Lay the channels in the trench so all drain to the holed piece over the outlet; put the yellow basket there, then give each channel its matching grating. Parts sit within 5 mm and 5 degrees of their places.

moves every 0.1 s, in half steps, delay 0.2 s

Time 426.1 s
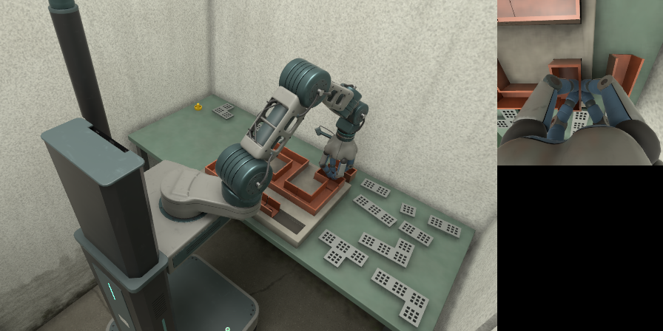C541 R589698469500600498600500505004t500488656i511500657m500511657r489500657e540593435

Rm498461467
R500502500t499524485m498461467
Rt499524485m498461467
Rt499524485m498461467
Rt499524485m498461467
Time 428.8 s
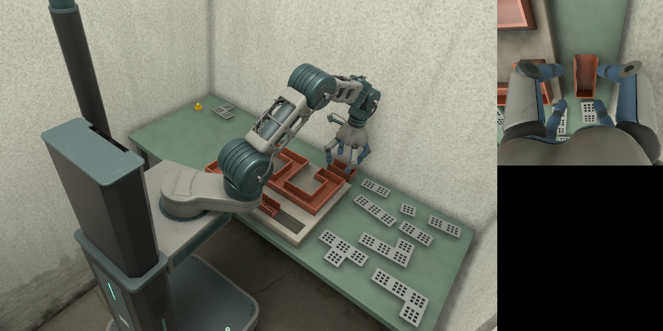C541 R602694485499600499600501503087t500447658i553500657m500553658r447500658e548602446

hold
hold
hold
hold
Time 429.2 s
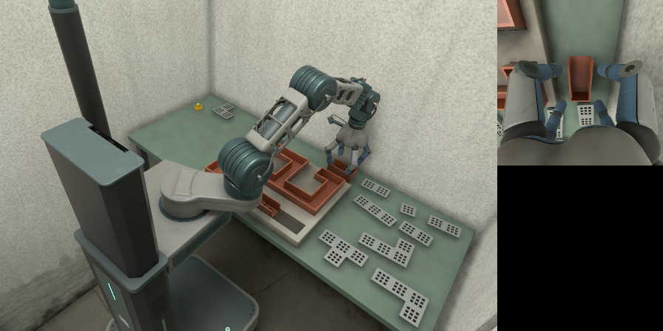C541 R602695485500600499600500503088t500447658i553500657m500553658r447500658e549602446

hold
R500502500
R499506498
R499518498
R500528500
R501530502
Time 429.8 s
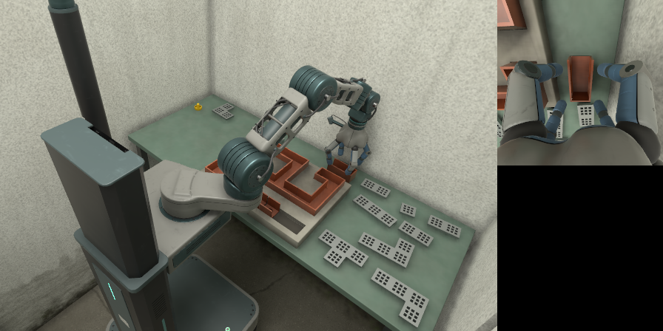C541 R602696485500600499600500503088t500447658i553500657m500553658r447500658e549603446

R500526500
R499518498
R502508499t500505500i495500500m500495500r505500500
hold
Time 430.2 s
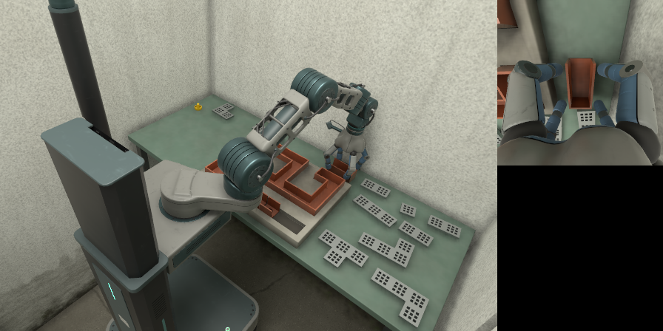C541 R602702485500600499600500503088t500447658i553500657m500553658r447500658e550605447

R500500500t500505500i495500500m500495500r505500500
Rt500505500i495500500m500495500r506500500
Rt500504500i495500500m500495500
Rt500505499i492500499m500492498r508500498
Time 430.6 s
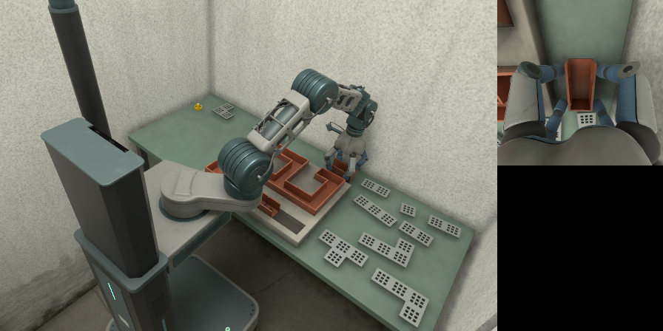C541 R602703485500600499600500503078t500452658i549500657m500549658r452500658e550605447

Rt500511497i482500495m500481495r519500494
Rt500518494i473500491m500473491r528500490
R500498500t500514496i478500493m500477493r523500493
R500486500t500511497i481500494m500481494r519500494
R496470498t500510497i483500495m500483495r517500495
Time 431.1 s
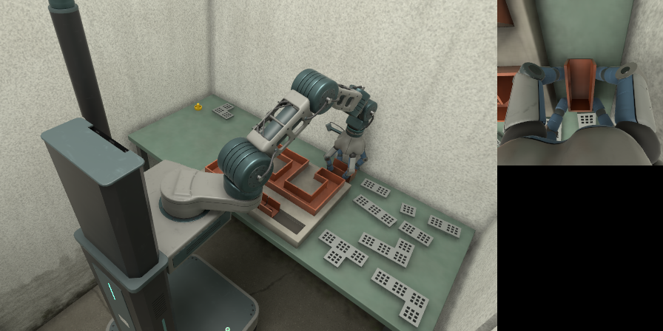C541 R602703485500600499600500503068t500457656i544500657m500544657r457500657e550605447

R486448485t500509498i484500496m500484496r516500496
R471432466i485500496
R452430445i484500496e452448438
R436444427e441444424
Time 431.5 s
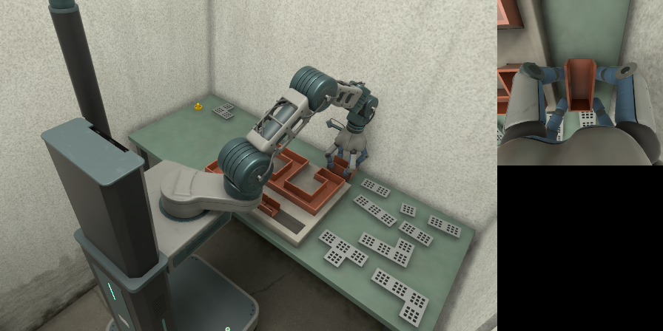C541 R600695483500600500600500503069t500457656i544500657m500544657r457500657e546599443

R427466417501498502500
R425486415
R424498413
R423500412
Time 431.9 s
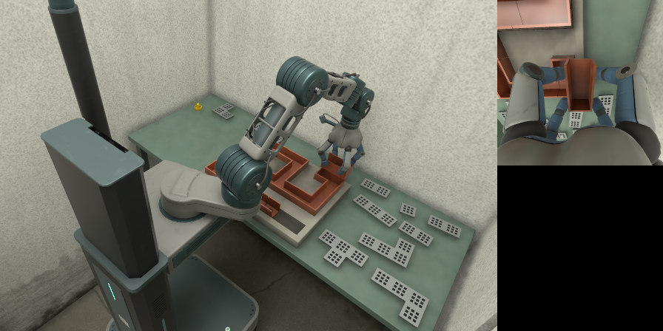C541 R587685468501600500600499504069t500457657i544500657m500544657r457500657e533587427

R423500414
R423500414498498501500t500509498i485499496m500485496r515499496
R424500413
R424498413
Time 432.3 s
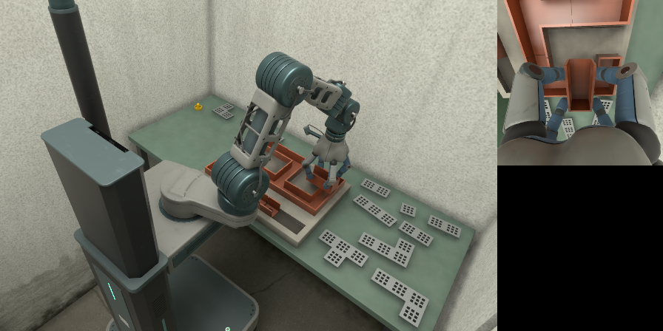C541 R571685449501600500600499504069t500457657i544500657m500544657r457500657e519580412

R424498413
R427498417499498503500
R432500425e436498434
R442500437e446500442
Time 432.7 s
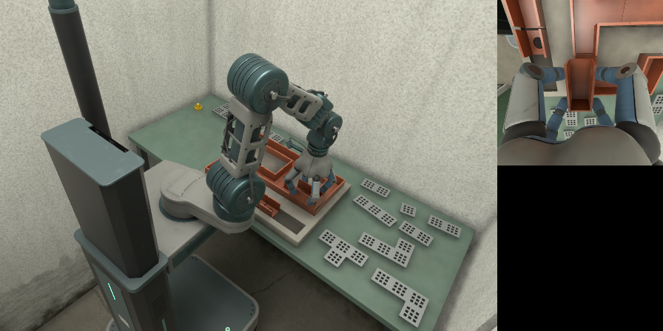C541 R555685431501600500600499505069t500457657i544500657m500544657r457500657e503577397

R462500456e464500464
R481502479
R496504493
R499500498
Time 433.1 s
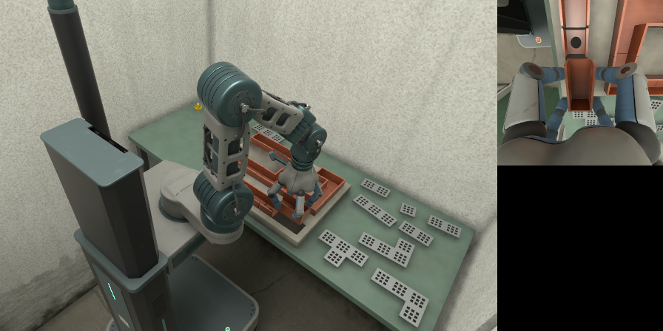C541 R544685419500600500600500506069t500457657i544500657m500544657r457500657e495577389

hold
hold
Ri485499496r516499496
R500500500
